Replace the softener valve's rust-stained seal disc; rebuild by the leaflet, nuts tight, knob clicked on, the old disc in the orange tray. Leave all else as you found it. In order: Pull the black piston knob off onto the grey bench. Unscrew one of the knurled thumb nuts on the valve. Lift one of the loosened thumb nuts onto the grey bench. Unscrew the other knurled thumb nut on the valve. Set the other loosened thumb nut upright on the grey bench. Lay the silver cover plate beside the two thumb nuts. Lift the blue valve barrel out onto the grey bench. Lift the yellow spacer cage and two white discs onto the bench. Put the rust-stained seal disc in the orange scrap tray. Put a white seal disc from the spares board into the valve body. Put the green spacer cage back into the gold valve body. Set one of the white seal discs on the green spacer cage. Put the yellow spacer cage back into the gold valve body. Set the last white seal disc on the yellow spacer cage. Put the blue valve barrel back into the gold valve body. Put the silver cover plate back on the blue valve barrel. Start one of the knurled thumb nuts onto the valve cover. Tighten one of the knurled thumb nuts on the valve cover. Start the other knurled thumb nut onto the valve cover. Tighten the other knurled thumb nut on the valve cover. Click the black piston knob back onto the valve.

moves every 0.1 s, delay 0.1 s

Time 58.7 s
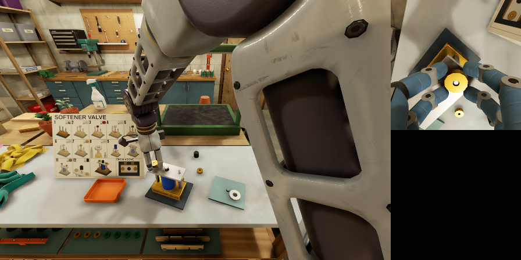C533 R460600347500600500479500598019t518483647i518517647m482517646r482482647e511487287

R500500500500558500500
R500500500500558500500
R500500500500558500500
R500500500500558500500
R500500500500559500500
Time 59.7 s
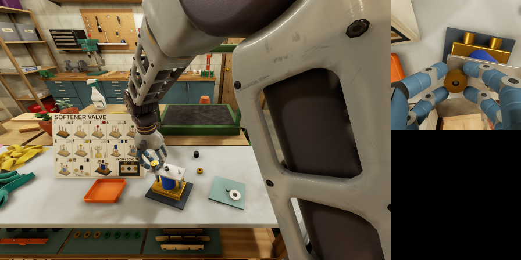C533 R460600347500600500595500467018t518483647i518517647m482517646r482482647e511487287

R500500500500535500500
hold
R500500500500502500500
hold
Rt500502500i500498500m500499500r500502500
R500500500500499500500t500506500i500495500m500496500r500505500
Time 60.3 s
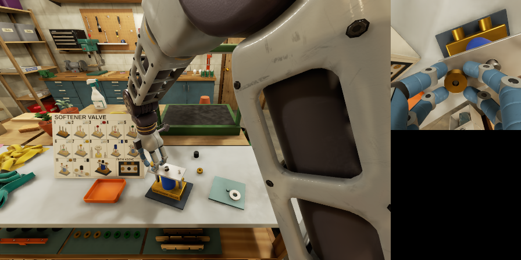C533 R460600347500600500580500440018t518483647i518517647m482517646r482483647e511487286

R500500500500497500500i500495500r500505500
R500500500500494500500t500505500i500495500m500495500r500505500
R500500500500489500500m500495500r500504500
R500500500500478500500t500504498i500495498m500496498r500505498
R500500500500466500500t500506497i500491496m500493497r500509496
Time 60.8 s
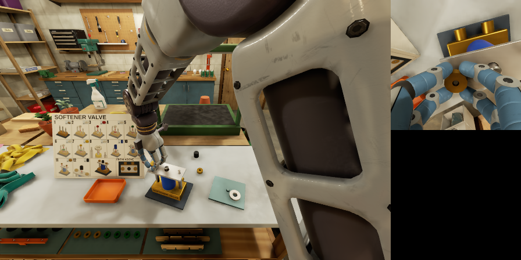C533 R460600347500600500590500456005t518490647i518511647m482511646r482489647e511487286

R500500500500455500500t500505498i500493497m500495498r500507497
R500500500500447500500t500505498i500493497m500495498r500507497
R500499500501443500500t500506498i500492497m500493497r500508497
R500499500501442500500i500491497m500492497r500509497
R500499500500442500500i500490496r500509496
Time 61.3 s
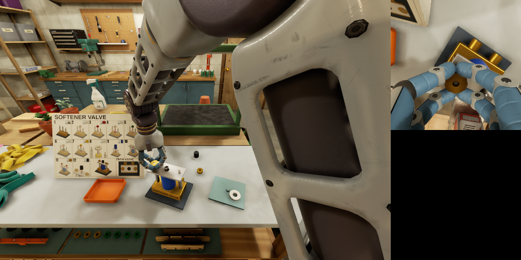C533 R460600347500600500589500546000t519493645i518508645m482508645r482492645e512487286

R500499500500442500500i500491496
R500499500500442500500t500504498i500493497m500495498r500506497
R500499500501442500500t500502499i500495498m500497499r500504499
R500500500501442500500t500501500i500497499m500499500r500502500
R500500500501442500500t499500500i500498500m500500501r500501500
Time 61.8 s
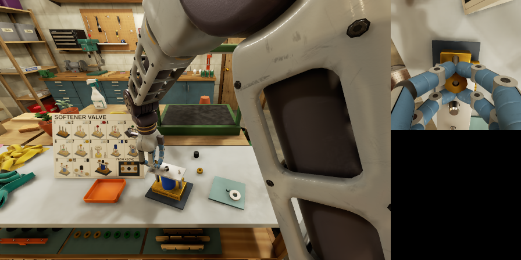C533 R460600347500600500504500600000t519493646i518508646m482508645r482492646e512487286

R500500500500442499500t499500500i500499500m500501500
R500500500500442499500t499499500m500501500r500501500
R500500500500442499500
R500500500500442500500i500499500r500501500
R500500500500442500500m500501501r500500499
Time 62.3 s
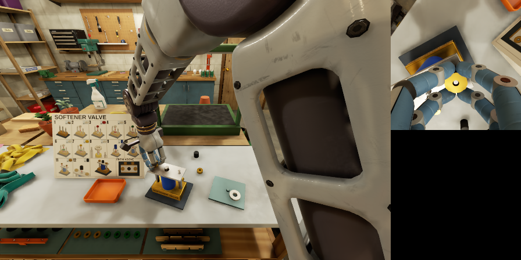C533 R460600347500600500415500553000t519492646i518508646m482509645r482492646e511487286

R500500500500442500500i500500499r500499500
R500500500501442500500i500500499
R500500500501443500500t500499500
R500500500500443499500i500499500r500501500
R500500500500442499500t500501500i500498500m500499500r500503500
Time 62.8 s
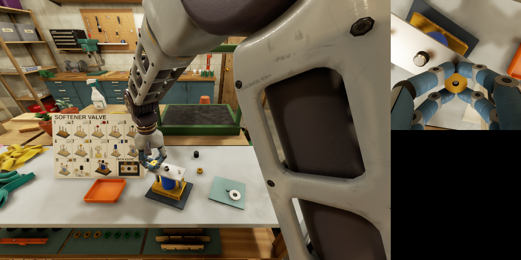C533 R460600347500600500411500454001t519492646i518509646m482509646r482491646e512487286

R500500500500442500500t500502500i500496499m500497499r500504499
R500500500500442500500t500502499i500495498r500505498
R500501500501442500500i500497499m500498499r500503499
R500500500501442500500t499500500i500498499m500499499r500502499
R500500500501442500500i500499500m500501500r500501500
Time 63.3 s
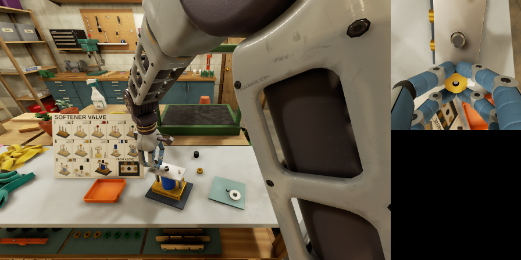C533 R460600347500600500496500400000t519492646i518508646m482508646r482492646e512487286

R500500500500446499500t499500500
R500500500500465499500t500499500i500499500r500501500
Rr500501500
hold
Ri500499500
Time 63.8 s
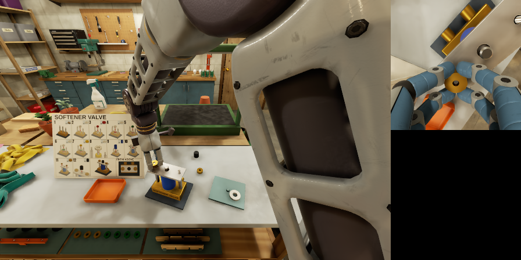C533 R460600347500600500546500411001t519491646i518509646m482509646r482491646e511487286

Ri500499500m500501501r500500499
R500501500500504500500t499498501i500502500m500503501r500498500
R500501500500509500500t499494501i500506500m500506501r500494500
R500500500500521500500t500492501i500508501m500507501r500492501
R500500500500533501500t500493500i500508500m500506500r500492500
R500500500500546501500r500495500
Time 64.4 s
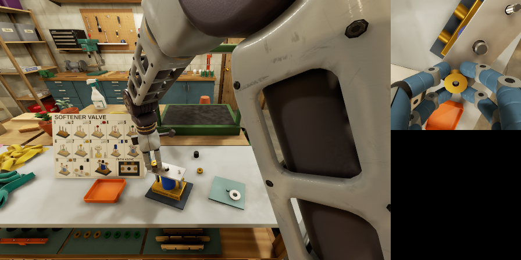C533 R460600347500600500518500402015t519484647i518515647m482516647r482484647e512487286

R500500500500555500500i500502500r500498500
R500500500499559500500
R500500500499560500500
R500500501500560500500
R500500500500560500500
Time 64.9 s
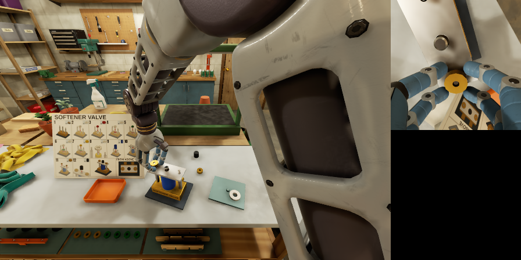C533 R460600347500600500424500435019t518483646i518518647m482517647r482482647e511487287

R500500500500560501500
R500500500500561501500
R500500500499561500500
R500500500499560500500
R500500500500560500500
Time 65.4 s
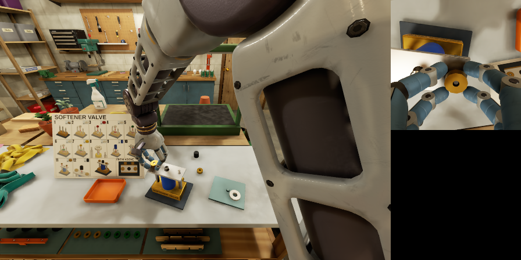C533 R460600347500600500407500537019t518483646i518517647m482517647r482482647e511487287

R500500500500560500500
R500500500500560501500
R500500500500560501500
R500500500500560500500
R500500500499560500500
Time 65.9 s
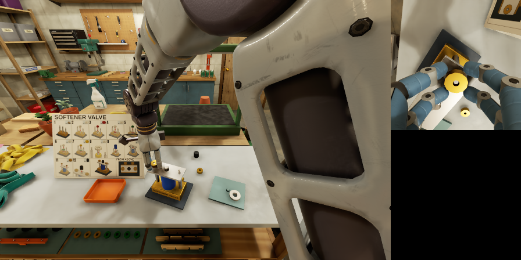C533 R460600347500600500490500599019t518483646i518517647m482517647r482482647e511487286

R500500500500560501500
R500500500500560501500
R500500500500560500500
R500500500499557500500
R500500500500536500500
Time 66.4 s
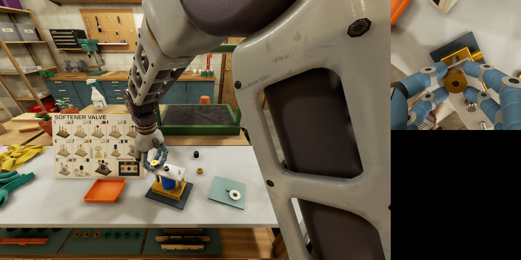C533 R460600347500600500583500556019t518483646i518517647m482517647r482482647e512487286

R500500500500514500500
hold
hold
R500500500500499500500t500501500i500498500m500498500r500502500
R500500500500497500500t500505500i500495500m500495500r500505500
R500500500500493500500i500495500
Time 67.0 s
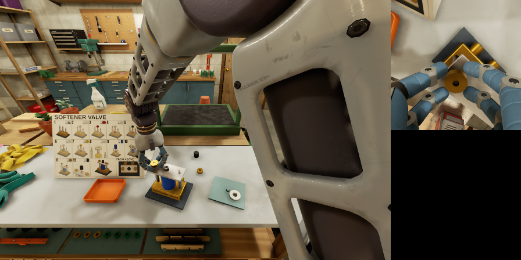C533 R460600347500600500589500546018t518483646i518517647m482516647r482483647e511487286

R500500500500488500500t500505500i500495500m500495500r500505500
R500500500500478500500t500505500i500495500m500495500r500505500
R500500500500467500500t500502500i500495500m500498500r500505500
R500500500500454500500t500499500i500495500m500501500r500505500
R500500500501445500500t500502500i500496499m500497499r500503499
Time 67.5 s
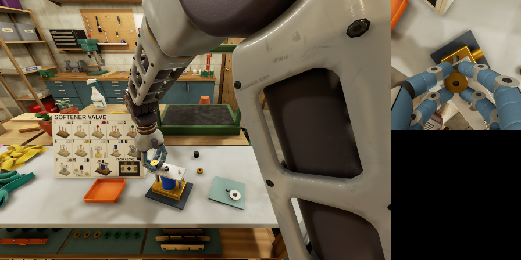C533 R460600347500600500563500577006t519489647i518511647m482511647r482489647e512487286

R500500500501441500500t500505498i500493497m500493497r500506497
R500500500500440500500
R500500500500440499500i500493496r500506497
R500500500500441499500t500503499i500494497
R500500500500441500500
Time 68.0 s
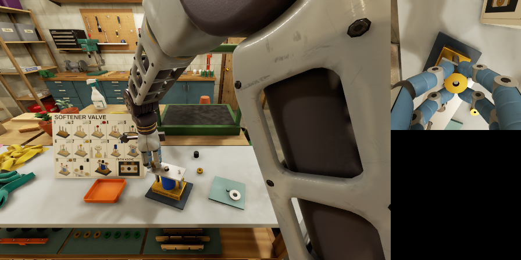C533 R460600347500600500463500593003t519491646i518510647m482510646r482490647e511487286

R500500500500440500500
R500500500501440500500
R500500500501440500500
R500499500500440500500
R500500500500440499500
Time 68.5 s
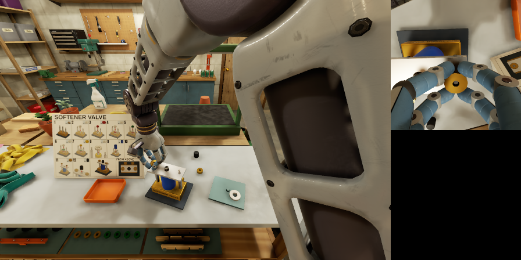C533 R460600347500600500401500511003t519491646i518510647m482509646r482490646e512487286

R500500500501440499500
R500500500501440500500
R500500500500440500500
R500500500500440500500
R500500500500441500500
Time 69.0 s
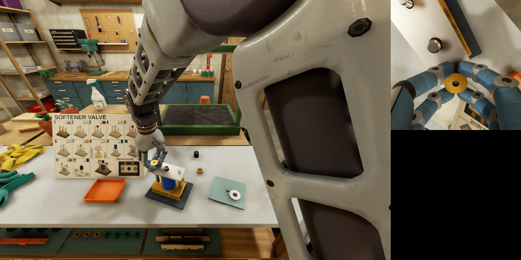C533 R460600347500600500444500417003t519491646i518510647m482509646r482490646e512487287

R500500500501441499500
R500500500501440499500
R500498500500444500500
R500493500500464500500
R501487501500488500500
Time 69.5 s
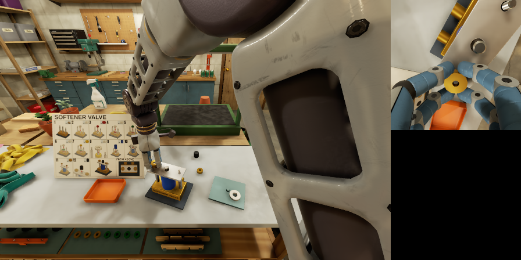C533 R460599347500600500541500409003t519491646i518510647m482509646r482490646e512487286

R504482505500507500500m500496499r500505498
R508482513500520500500
R516490525500533500500
R524503536500542500500
R528518540500548500500
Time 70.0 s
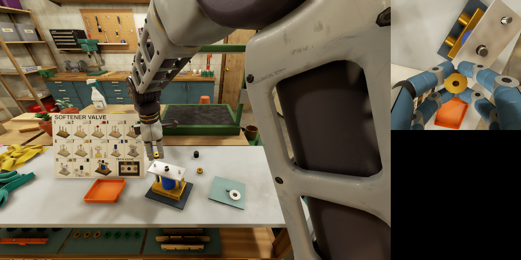C533 R465593355500600500512500401003t519491646i518510647m482509646r482490646e515487289

R526528538500550500500
R523537534500551500500
R520543530500551500500
R516548523500551500500
R512550517501551500500
